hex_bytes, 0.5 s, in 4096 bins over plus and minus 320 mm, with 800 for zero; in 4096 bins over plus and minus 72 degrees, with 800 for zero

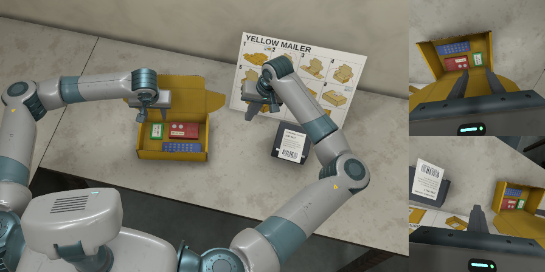R 156 1224 713, -21 98 1, -98 -21 4, 0. L -158 1250 733, 1 98 18, -100 0 4, 51. Base. Camera 1396, 1 89 46, 100 -1 0

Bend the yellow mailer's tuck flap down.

800800800800800800FFF70975C4C18057E07FFCFF800800800
